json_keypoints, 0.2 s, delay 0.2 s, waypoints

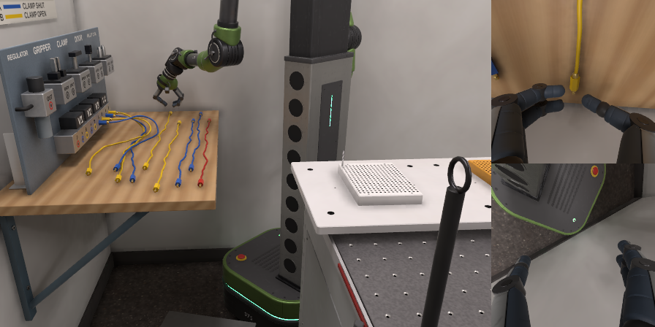R 6 -218 624, 37 16 -92, 78 48 40, 126, tips 0 -75 146, 12 74 147, -12 74 147. L 560 177 894, 19 -17 -97, 67 74 0, 22, tips 0 20 130, 12 -19 130, -12 -19 131. Base. Camera -998 1221 1346, 67 -65 -37, -70 -71 -1
{"right": {"points": [-38.5, -236.9, 733.5, -51.5, -252.5, 594.5, 62.8, -182.5, 652.7], "thumb": [0.0, -74.9, 145.6], "index": [11.5, 73.7, 146.7], "middle": [-11.5, 73.7, 146.7]}, "left": {"points": [536.8, 197.9, 1010.0, 574.3, 192.9, 894.2, 546.0, 161.5, 894.1], "thumb": [0.0, 20.2, 129.7], "index": [11.5, -19.1, 130.3], "middle": [-11.5, -19.2, 130.6]}, "base": [0.0, 0.0, 0.000]}

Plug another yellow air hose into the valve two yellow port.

{"right": {"points": [-40.5, -236.9, 733.1, -52.4, -252.3, 593.9, 61.9, -183.1, 653.2], "thumb": [0.0, -74.8, 145.6], "index": [11.5, 73.6, 146.8], "middle": [-11.5, 73.6, 146.8]}, "left": {"points": [537.4, 197.7, 999.2, 574.9, 192.9, 883.3, 546.5, 160.8, 883.4], "thumb": [0.0, 20.5, 129.7], "index": [11.5, -18.7, 130.2], "middle": [-11.5, -19.5, 130.5]}, "base": [-0.2, -0.2, 0.000]}
